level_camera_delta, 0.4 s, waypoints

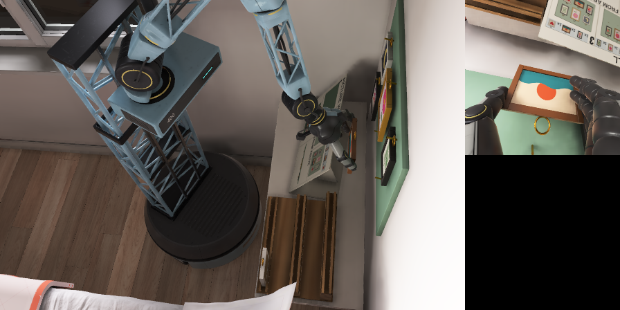R 189 1301 746, 54 84 -7, 0 8 100, 120, tips 0 -78 177, 30 61 180, 0 65 179, -30 87 176. Camera 1674, -12 86 49, 99 14 0

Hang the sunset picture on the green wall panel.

R511486497500499500485t500520503i500500500m500495501r500464506
